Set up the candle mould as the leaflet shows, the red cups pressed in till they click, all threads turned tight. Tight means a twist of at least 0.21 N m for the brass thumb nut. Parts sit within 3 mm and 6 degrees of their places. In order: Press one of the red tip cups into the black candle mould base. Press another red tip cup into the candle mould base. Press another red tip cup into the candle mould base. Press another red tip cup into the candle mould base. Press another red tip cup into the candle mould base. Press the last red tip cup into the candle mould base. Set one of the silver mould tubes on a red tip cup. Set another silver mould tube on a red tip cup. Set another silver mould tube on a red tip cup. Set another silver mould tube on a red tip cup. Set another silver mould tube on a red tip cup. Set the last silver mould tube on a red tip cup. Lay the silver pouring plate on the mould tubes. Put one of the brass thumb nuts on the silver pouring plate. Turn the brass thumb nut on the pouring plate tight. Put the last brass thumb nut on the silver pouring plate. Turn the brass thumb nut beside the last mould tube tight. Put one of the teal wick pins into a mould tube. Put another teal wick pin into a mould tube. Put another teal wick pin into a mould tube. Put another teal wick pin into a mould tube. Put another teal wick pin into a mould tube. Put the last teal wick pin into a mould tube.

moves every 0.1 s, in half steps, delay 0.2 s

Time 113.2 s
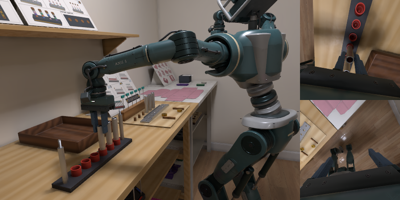C512 R611505612499600500580501560110e686461614 L453563437500600500408500540028e525494422

L509438531500500500509
L520454567
L528470590
L531480601
L532486603
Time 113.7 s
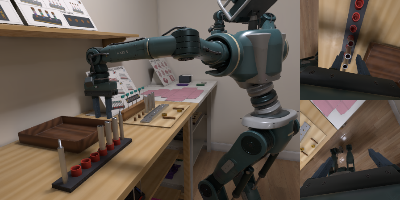C512 R611505612499600500580501560110e686461614 L456551447500600500408500540039e527492422

L532488603
L532490603502500499500
L532496603
L532500603
L530502604
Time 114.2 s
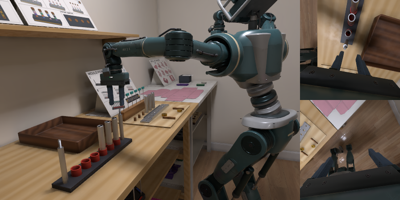C512 R611505612499600500580501560110e686461614 L465547476500600500408500540039e522493425

L532504603
L532506603
L532506603502500499503
L532504603
L531504601
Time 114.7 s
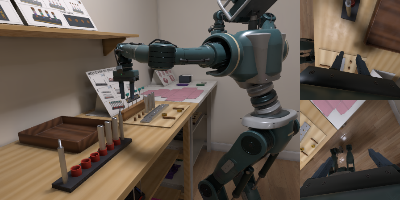C512 R611505612499600500580501560110e686461614 L473548505500600500408500540039e510500437

L532504603
L532504603e464528588
L532504605
L532504603
L532506603
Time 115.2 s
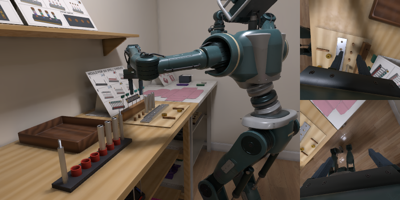C512 R610505612499600500580501560110e686461614 L482549533501600500408501540042e498510458

L531506601
L530504598
L525510580
L518520557
L511526534
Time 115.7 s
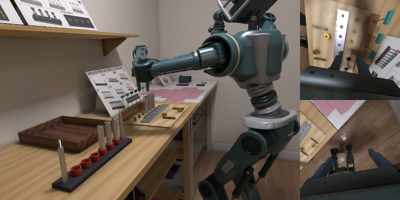C512 R611505612499600500580501560110e686461614 L490551561501600500408501540042e494516486

L504524513
L501516502
hold
L499502498
hold
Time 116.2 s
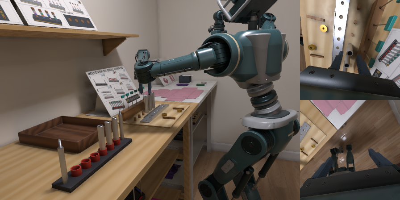C512 R611505612499600500580501560110e686461614 L492556567501600500408501540042e495518494

hold
L500522500501502502500
L502542499501502502490
L502544499
L500536500
L500522500
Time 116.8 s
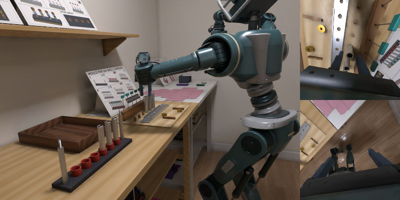C512 R611505612499600500580501560110e686461614 L492561567500600500409500541036e495520493

hold
hold
L500498500500500500479
hold
hold
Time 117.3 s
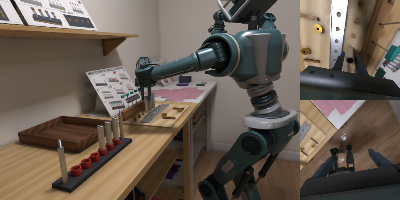C512 R611505612499600500580501560110e686461614 L492566567500600500409500541032e495522492

hold
hold
hold
L501466502e496480501
L499434496
L490424474
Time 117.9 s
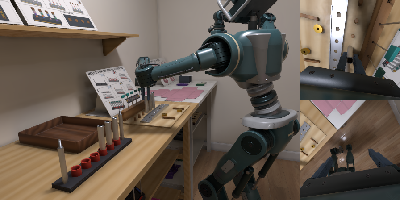C512 R610505612499600500580501560110e686461614 L492565567500600500409500541021e495522492

L482432447
L474448422
L469464407
L470472401
L470474402
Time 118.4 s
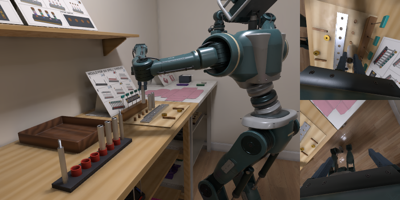C512 R611505612499600500580501560110e686461614 L488547554500600501409499541021e494514484

L468472401
L468474401
L468472401
L468472403
L468472403
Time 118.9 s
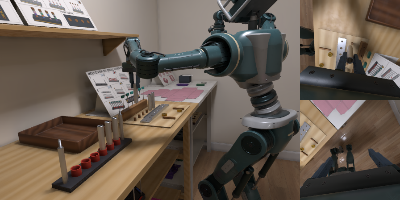C512 R611505612499600500580501560110e686461614 L479540526500600501409500541021e497508459

L468474401
L468472401498500501500
L468472403
L468472403
L468474403e531492463
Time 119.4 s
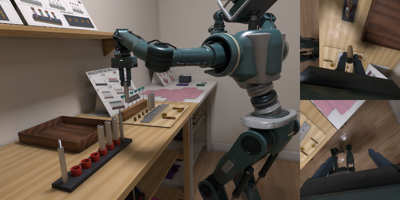C512 R611505612499600500580501560110e686461614 L471532499500600501409499541021e508501439

L468474401e530496468
L468478401e529482472
L467488399e532468474
L468498401498500501500e535454477
L468506401e528460483
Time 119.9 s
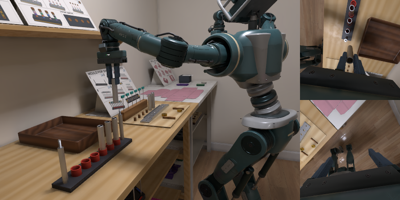C512 R610505612499600500580501560110e686461614 L462526471500600501409500541021e517497428

L466512402e521482487
L466518402500500500500e512496492
L468522401e504496499
L470534409e499500502
L474550420e494512502
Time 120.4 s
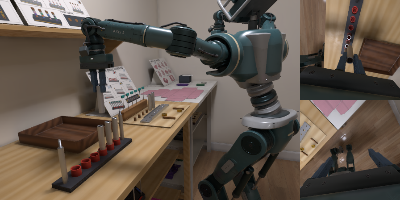C512 R611504612499600500580501560110e686461614 L453529443500600501409500541021e524489424

L481570443
L488584468
L495576485
L498560494
L499540498
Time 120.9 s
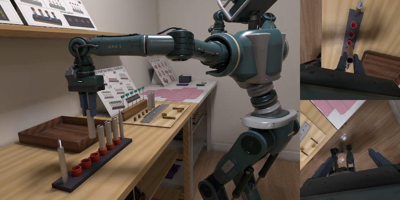C512 R610505612499600500580501560110e686461614 L448547427500600500409500541021e523492424

L500524500
L501512502
hold
hold
hold
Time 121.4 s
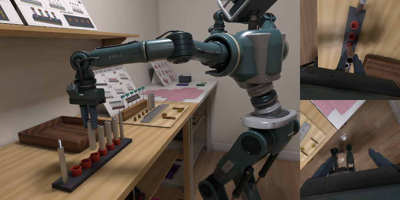C512 R611505612499600500580501560110e686461614 L447555426500600500409500541021e523494424

L502516499
L504530501
L504526501
L502516499
L500512500
L500512500
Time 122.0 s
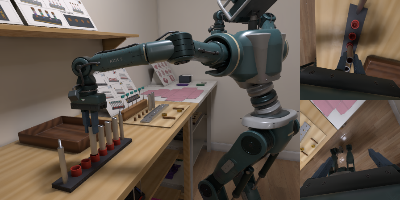C512 R610505612499600500580501560110e686461614 L448559426500600500409500541021e523494424

L500512500
L500510500
hold
hold
L501502502500500500510
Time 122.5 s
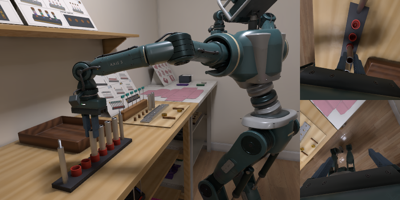C512 R611505612499600500580501560110e686461614 L448563426500600500409500541021e523495424

L501502502500500500507
hold
hold
L500494500500500500510
L501466504
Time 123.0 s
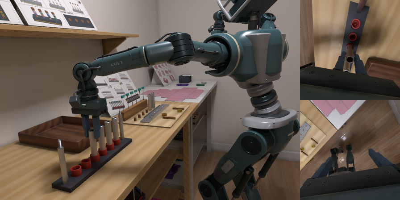C512 R611505612499600500580501560110e686461614 L448563426500600500409500541028e523495424

L505442515
L517446547
L527464582
L532480599
L533486601
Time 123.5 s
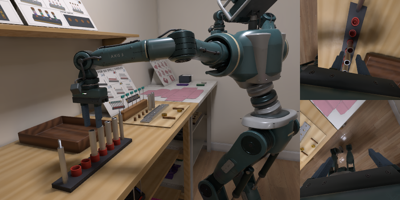C512 R611505612499600500580501560110e686461614 L450553431499600500409499541038e525492423

L534488603
L534490603
L534490603
L534492603
L534496605
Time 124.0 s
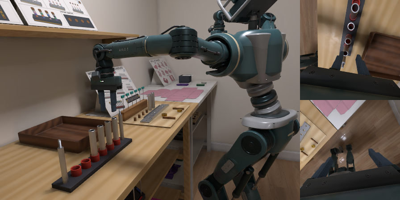C512 R611505612499600500580501560110e686461614 L459549459499600499409500541038e525491423

L534500603502500499503
L533502601
L534502603
L534504603
L534506603
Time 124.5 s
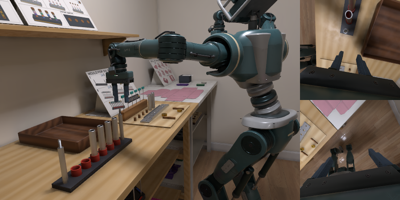C512 R611505612499600500580501560110e686461614 L468548488500600500409500541041e516495430

L534506603
L534504603
L534502605
L534504603e463534584
L532504603
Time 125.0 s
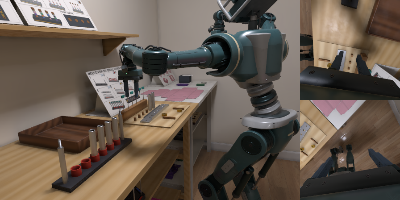C512 R611505612499600500580501560110e686461614 L477549517500600500409500541041e503506447

L532504603
L534506603
L534504603
L536504604e495508600
L535504602e500492596
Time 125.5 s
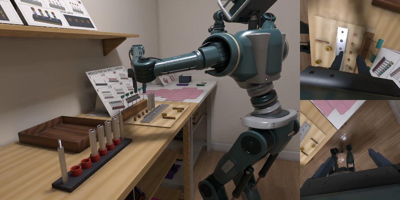C512 R610505612499600500580501560110e686461614 L486550545500600500409501541041e494514473

L532504597e507492590
L528506590e513500584
L523516568e514502565
L516524545e511510536
L507526523e507512515
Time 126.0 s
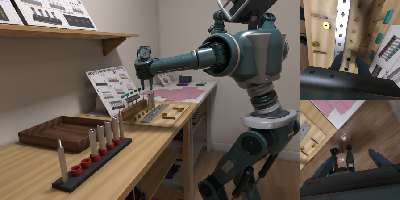C512 R611505612499600500580501560110e686461614 L495551573500600499409501541041e495515500

L502522506
hold
hold
L500500500
hold
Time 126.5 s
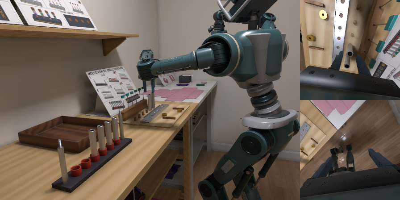C512 R610505612499600500580501560110e686461614 L497556579500600499409500541041e497517505

L500504500
L500520500502498499500
L502538499502498499490
L501542498
L500534500
L500520500
